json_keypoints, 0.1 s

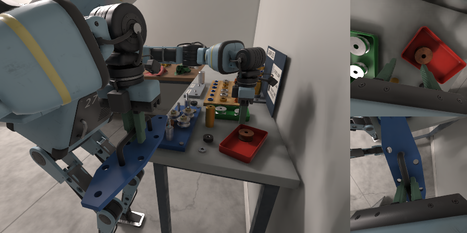R 391 -253 170, 0 2 -100, 100 -1 0, 12. L 633 95 73, 0 0 -100, -1 -100 0, 62. Base. Camera 569 -535 374, -27 85 -45, 96 28 -4
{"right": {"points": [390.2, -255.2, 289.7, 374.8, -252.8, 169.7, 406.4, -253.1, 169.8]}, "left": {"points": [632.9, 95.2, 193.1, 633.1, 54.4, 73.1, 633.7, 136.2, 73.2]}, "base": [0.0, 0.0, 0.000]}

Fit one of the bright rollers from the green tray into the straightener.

{"right": {"points": [389.4, -254.3, 294.5, 379.9, -252.1, 174.5, 399.9, -252.3, 174.6]}, "left": {"points": [604.9, 150.4, 190.1, 604.5, 109.4, 70.2, 605.1, 191.2, 70.1]}, "base": [-0.1, 0.0, 0.000]}
